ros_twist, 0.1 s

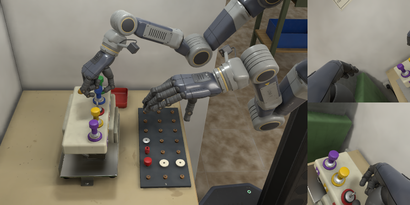R 635 -53 1010, -5 9 -99, 90 43 -1, 18, tips 17 24 107, 17 70 108, 6 43 74, -10 40 66, -21 39 59. L 467 192 1137, 47 0 -88, -88 -1 -47, 96, tips 15 12 123, 21 -106 124, 4 -106 125, -13 -107 122, -28 -104 102. Base. Camera 610 819 1661, -13 -78 -62, -99 14 4

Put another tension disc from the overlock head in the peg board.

right_twist: {linear: {x: 0.009, y: 0.007, z: -0.096}, angular: {x: 0.00, y: 0.00, z: 0.00}}
right_gripper: {position: 0.018}
right_thumb: {thumb_x: 0.000, thumb_y: 0.000, thumb_z: 0.000}
right_index: {index_x: 0.000, index_y: 0.000, index_z: 0.000}
right_middle: {middle_x: 0.000, middle_y: 0.000, middle_z: 0.000}
right_ring: {ring_x: 0.000, ring_y: 0.000, ring_z: 0.000}
right_little: {little_x: 0.000, little_y: 0.000, little_z: 0.000}
left_twist: {linear: {x: 0.000, y: 0.000, z: 0.000}, angular: {x: 0.00, y: 0.00, z: 0.00}}
left_gripper: {position: 0.096}
left_thumb: {thumb_x: 0.000, thumb_y: 0.000, thumb_z: 0.000}
left_index: {index_x: 0.000, index_y: 0.000, index_z: 0.000}
left_middle: {middle_x: 0.000, middle_y: 0.000, middle_z: 0.000}
left_ring: {ring_x: 0.000, ring_y: 0.000, ring_z: 0.000}
left_little: {little_x: 0.000, little_y: 0.000, little_z: 0.000}
cmd_vel: {linear: {x: 0.000, y: 0.000}, angular: {z: 0.00}}
